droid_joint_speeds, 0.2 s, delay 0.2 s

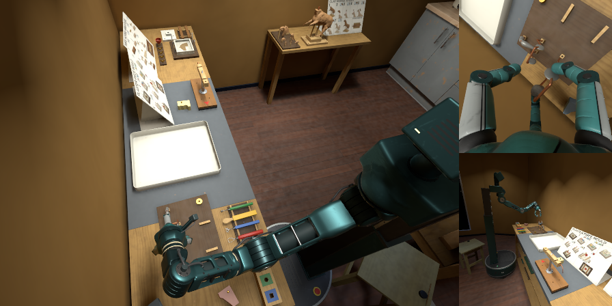R joints -3 56 67 -71 -101 -117, 637 -145 1035, 7 -46 -88, -1 89 -47, 62, tips 0 -37 152, 34 20 153, -35 20 153. Torso joints 625. Base. Camera 562 124 1863, -22 -53 -82, -95 30 6

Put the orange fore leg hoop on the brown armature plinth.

[0.00, 0.02, -0.02, 0.00, 0.00, 0.00, 0.68, 0.000, 0.000, 0.000, -0.005, 0.000, 0.000, 0.005, -0.005, -0.001, 0.003, 0.000, 0.000, 0.00]
